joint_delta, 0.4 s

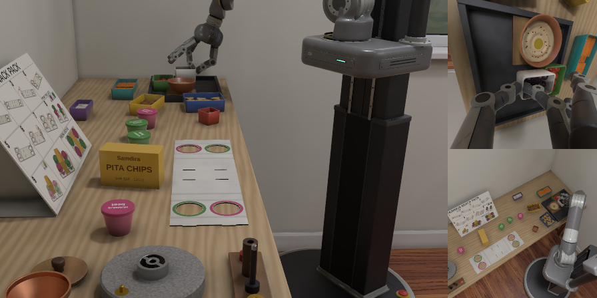R joints 72 47 -18 95 42 45 -108, 192 -633 100, 32 -18 -93, 81 -46 37, 0, tips 0 -13 175, 30 100 175, 0 8 177, -30 103 173. Torso joints 885. Base. Camera 1252 1099 521, -53 -77 -35, -83 56 2

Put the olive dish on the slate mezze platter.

R510521514495520481488500t500522489i500500500m500466479r500501500
